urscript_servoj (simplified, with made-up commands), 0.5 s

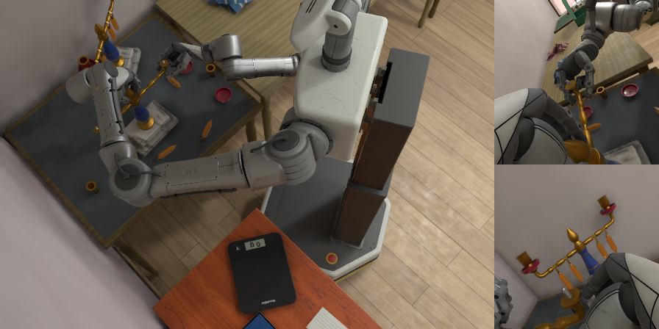R joints 3 11 -29 116 -11 -43 98, 609 -76 222, 50 78 -37, 84 -54 0, 12, tips 15 30 134, 17 71 136, 7 47 81, -11 43 72. L joints 72 41 -65 85 108 -65 -50, 665 54 260, 1 0 -100, 19 98 0, 22, tips 16 -33 134, 25 -71 136, 6 -72 135, -11 -67 131. Torso joints 811. Base. Camera -29 705 1702, 17 -34 -92, -95 -31 -7
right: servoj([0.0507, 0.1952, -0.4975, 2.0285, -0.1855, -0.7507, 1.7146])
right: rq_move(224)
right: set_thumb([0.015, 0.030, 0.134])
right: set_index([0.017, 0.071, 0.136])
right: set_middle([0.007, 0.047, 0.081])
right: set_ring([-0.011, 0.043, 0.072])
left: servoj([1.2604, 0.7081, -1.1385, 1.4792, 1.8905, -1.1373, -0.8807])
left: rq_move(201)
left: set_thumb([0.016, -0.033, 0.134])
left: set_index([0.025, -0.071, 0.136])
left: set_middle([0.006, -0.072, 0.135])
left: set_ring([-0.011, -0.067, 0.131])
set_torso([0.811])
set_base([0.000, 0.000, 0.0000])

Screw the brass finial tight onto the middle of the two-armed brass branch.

right: servoj([0.0495, 0.1962, -0.4980, 2.0309, -0.1849, -0.7503, 1.7144])
right: set_thumb([0.016, 0.030, 0.134])
right: set_index([0.016, 0.071, 0.136])
right: set_middle([0.006, 0.047, 0.080])
left: servoj([1.2919, 0.5945, -1.0908, 1.2717, 1.9880, -1.4076, -1.2672])
left: rq_move(196)
left: set_thumb([0.015, -0.033, 0.134])
left: set_index([0.025, -0.072, 0.135])
left: set_middle([0.006, -0.073, 0.135])
left: set_ring([-0.011, -0.068, 0.131])
set_base([0.000, 0.000, 0.0008])
